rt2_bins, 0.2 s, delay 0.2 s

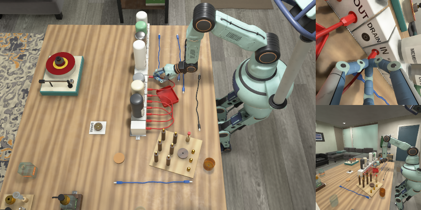R 537 -58 47, 81 -7 -58, 22 -88 41, 0, tips 0 -6 144, 6 3 143, -6 4 141. Base. Camera 505 965 1469, 1 -50 -87, -100 -1 0

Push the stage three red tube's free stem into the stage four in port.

0 128 128 128 128 128 128 255 128 128 128 129 128 129 129 128 127 128 128 128
